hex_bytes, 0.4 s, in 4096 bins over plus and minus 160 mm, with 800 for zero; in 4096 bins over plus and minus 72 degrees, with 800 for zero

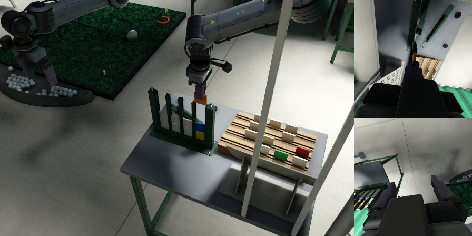R -512 665 858, 0 100 0, -90 0 43, 94. L 42 741 822, 0 100 0, 43 0 90, 5. Base. Camera 1022, -4 72 69, 100 6 0

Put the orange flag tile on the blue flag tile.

8008008008008008000007FE802AB5800800800FFF800800800
